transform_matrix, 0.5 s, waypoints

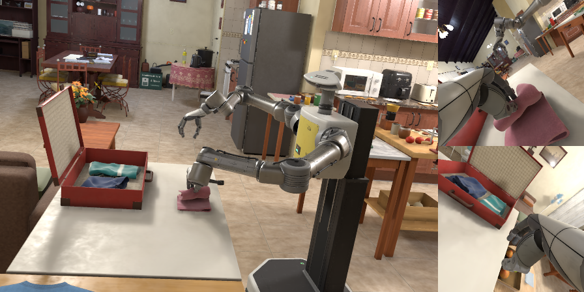R 630 -286 183, 7 -1 -100, 99 -9 7, 43, tips 14 21 134, 25 80 136, 7 80 136, -11 81 131. L 651 159 79, -1 -45 -90, 2 90 -45, 4, tips 17 -43 133, 24 -63 135, 6 -63 135, -11 -58 132. Base. Camera 942 1751 762, -22 -93 -29, -97 19 11
right matrix: 0.095 0.993 0.072 0.630 0.995 -0.095 -0.007 -0.286 0.000 0.072 -0.997 0.183; gripper: 0.043; thumb: 0.014 0.021 0.134; index: 0.025 0.080 0.136; middle: 0.007 0.080 0.136; ring: -0.011 0.081 0.131
left matrix: -1.000 0.020 -0.010 0.651 0.022 0.895 -0.445 0.159 0.000 -0.445 -0.895 0.079; gripper: 0.004; thumb: 0.017 -0.043 0.133; index: 0.024 -0.063 0.135; middle: 0.006 -0.063 0.135; ring: -0.011 -0.058 0.132
base: 0.000 0.000 0.000

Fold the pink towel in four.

right gripper: 0.044; thumb: 0.013 0.021 0.134; index: 0.025 0.081 0.136; ring: -0.011 0.082 0.131
left matrix: -1.000 0.018 -0.013 0.652 0.022 0.853 -0.521 0.178 0.002 -0.521 -0.854 0.048; gripper: 0.000; thumb: 0.018 -0.055 0.128; index: 0.023 -0.054 0.132; middle: 0.006 -0.058 0.133
